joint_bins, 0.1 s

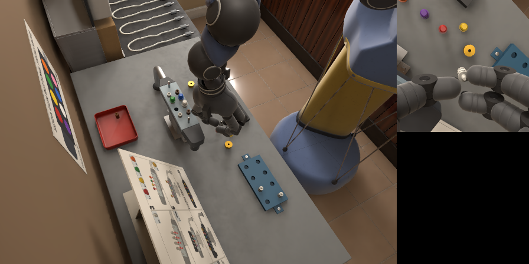R joints -21 124 8 109 -62 37 42, 597 -566 143, -10 20 -98, 15 97 18, 1, tips 0 -14 158, 15 13 161, -15 6 158. Torso joints 579. Base. Camera 992 -527 769, -49 -12 -86, -33 94 6

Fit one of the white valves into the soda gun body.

132 128 123 121 124 131 123 0 128 128 128 128 128 128 128 128 128 128 128 128 128
